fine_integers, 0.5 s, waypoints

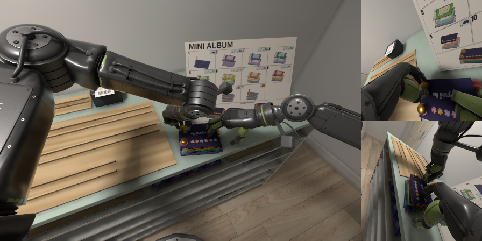R 439 -98 849, 7 26 -96, 18 95 27, 67, tips 15 6 124, 23 88 125, 6 89 125, -10 40 66, -21 39 59. L 460 39 864, 1 -4 -100, -76 -64 2, 18, tips 16 -29 124, 24 -63 125, 6 -62 125, -10 -40 66, -22 -39 59. Base. Head 6 46. Camera 99 6 1267, 70 7 -72, 10 -100 0
43922,-9788,84943,2887,30535,4126,6745,1515,575,12444,2329,8781,12490,627,8859,12540,-971,4011,6571,-2113,3883,5947,46024,3854,86360,28183,-13095,465,1810,1551,-2931,12435,2410,-6259,12510,626,-6224,12503,-979,-3980,6575,-2164,-3942,5939,0,0,0,998,7986

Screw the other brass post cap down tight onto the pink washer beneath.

43623,-10055,83079,2928,30888,3292,5230,1523,585,12446,2394,8758,12571,536,7601,12661,-980,4028,6553,-2084,3884,5946,46226,3873,86393,19514,-23958,348,30,1899,-6302,10944,2094,-4722,11876,527,-4675,11765,-979,-3980,6275,-2064,-3942,5639,1,-6,-2,1000,7984
